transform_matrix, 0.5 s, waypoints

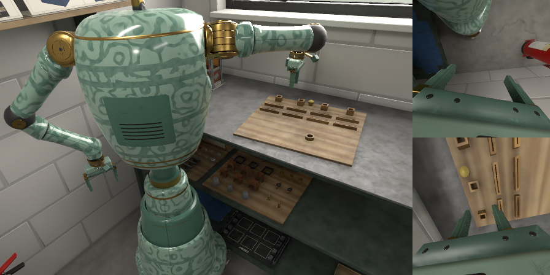R 410 -582 980, 1 2 -100, -85 53 1, 48. L 131 324 646, 1 1 -100, -56 83 0, 110. Base. Camera -834 -211 1497, 84 4 -54, 1 -100 -6
right matrix: -0.526 -0.850 0.006 0.410 -0.850 0.526 0.019 -0.582 -0.019 0.005 -1.000 0.980; gripper: 0.048
left matrix: -0.830 -0.557 0.006 0.131 -0.557 0.830 0.009 0.324 -0.010 0.004 -1.000 0.646; gripper: 0.110
base: 0.000 0.000 0.000

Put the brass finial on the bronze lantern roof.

right matrix: -0.519 -0.855 0.002 0.391 -0.855 0.519 -0.002 -0.671 0.000 -0.002 -1.000 0.947
left matrix: -0.830 -0.557 0.005 0.131 -0.557 0.830 0.009 0.324 -0.009 0.005 -1.000 0.646
